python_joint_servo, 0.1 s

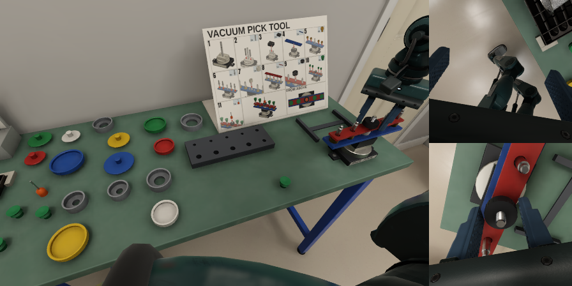R joints 34 87 -27 93 -92 97 60, 377 -533 115, 0 0 -100, 82 57 0, 41. L joints 89 107 -63 119 -77 112 -120, 252 479 217, 1 1 -100, 70 -71 0, 110. Torso joints 403. Base. Head -18 45. Camera 107 -25 453, 67 -22 -71, -31 -95 0
right.servo_j([0.596, 1.520, -0.477, 1.631, -1.605, 1.694, 1.047])
right.gripper.move(0.041)
left.servo_j([1.548, 1.862, -1.102, 2.079, -1.344, 1.949, -2.102])
left.gripper.move(0.110)
torso.move(0.403)
base.move(0.000, 0.000, 0.000)
head.move(-0.315, 0.787)

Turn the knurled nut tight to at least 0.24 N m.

right.servo_j([0.595, 1.520, -0.476, 1.631, -1.605, 1.693, 1.040])
base.move(0.000, 0.000, -0.001)
head.move(-0.313, 0.787)
